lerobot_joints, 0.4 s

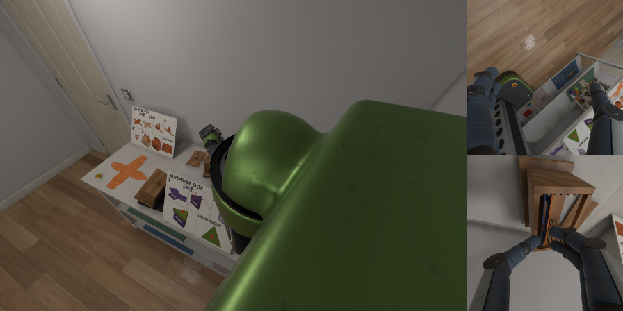R joints 50 33 63 -33 -83 -70, 474 -752 1036, 34 -23 -91, 85 50 19, 13, tips 0 -15 145, 12 14 146, -12 14 146. L joints 72 20 72 70 -110 87, 370 591 1026, 38 -33 -86, 70 -51 50, 126, tips 0 75 145, 12 -74 147, -12 -74 147. Torso joints 808. Base. Head -67 46. Camera 67 -75 1815, 27 -64 -72, -92 -40 0
{"right_j1.pos": 49.8, "right_j2.pos": 33.2, "right_j3.pos": 62.6, "right_j4.pos": -32.9, "right_j5.pos": -83.4, "right_j6.pos": -70.4, "right_grip.pos": 10, "right_thumb_x.pos": 0.0, "right_thumb_y.pos": -15.4, "right_thumb_z.pos": 144.9, "right_index_x.pos": 11.5, "right_index_y.pos": 14.3, "right_index_z.pos": 146.1, "right_middle_x.pos": -11.5, "right_middle_y.pos": 14.3, "right_middle_z.pos": 146.1, "left_j1.pos": 72.3, "left_j2.pos": 19.7, "left_j3.pos": 72.2, "left_j4.pos": 69.7, "left_j5.pos": -110.0, "left_j6.pos": 86.8, "left_grip.pos": 100, "left_thumb_x.pos": 0.0, "left_thumb_y.pos": 75.1, "left_thumb_z.pos": 145.5, "left_index_x.pos": 11.5, "left_index_y.pos": -74.1, "left_index_z.pos": 146.5, "left_middle_x.pos": -11.5, "left_middle_y.pos": -74.1, "left_middle_z.pos": 146.5, "t1.pos": 808.3, "forward.pos": 0.0, "left.pos": 0.0, "turn_left.pos": 0.0, "pan.pos": -66.6, "tilt.pos": 45.9}

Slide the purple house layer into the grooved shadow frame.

{"right_j1.pos": 61.7, "right_j2.pos": 12.8, "right_j3.pos": 92.9, "right_j4.pos": -15.0, "right_j5.pos": -71.0, "right_j6.pos": -109.0, "right_grip.pos": 11, "right_thumb_x.pos": 0.0, "right_thumb_y.pos": -16.0, "right_thumb_z.pos": 144.4, "right_index_x.pos": 11.5, "right_index_y.pos": 13.9, "right_index_z.pos": 146.4, "right_middle_x.pos": -11.5, "right_middle_y.pos": 13.9, "right_middle_z.pos": 146.5, "left_j1.pos": 72.2, "left_j2.pos": 19.7, "left_j3.pos": 72.2, "left_j4.pos": 69.7, "left_j5.pos": -110.0, "left_j6.pos": 86.8, "left_grip.pos": 100, "left_thumb_x.pos": 0.0, "left_thumb_y.pos": 75.2, "left_thumb_z.pos": 145.4, "left_index_x.pos": 11.5, "left_index_y.pos": -74.1, "left_index_z.pos": 146.5, "left_middle_x.pos": -11.5, "left_middle_y.pos": -74.1, "left_middle_z.pos": 146.5, "t1.pos": 808.4, "forward.pos": 0.0, "left.pos": 0.1, "turn_left.pos": 0.0, "pan.pos": -66.5, "tilt.pos": 45.9}
